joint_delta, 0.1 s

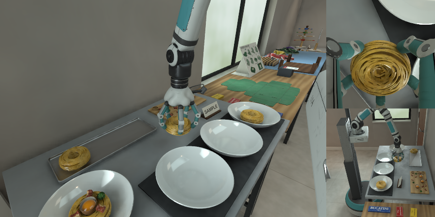R joints 25 44 112 1 24 -116, 493 -202 103, 1 0 -100, 0 100 0, 93, tips 0 -54 146, 50 -16 147, 32 44 146, -33 45 146, -51 -17 146. Torso joints 869. Base. Camera 223 284 456, 51 -73 -46, -83 -56 -3

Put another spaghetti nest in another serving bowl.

R563475560487465514485t500505499i493503499m496493499r505494499l508503499 B500500500
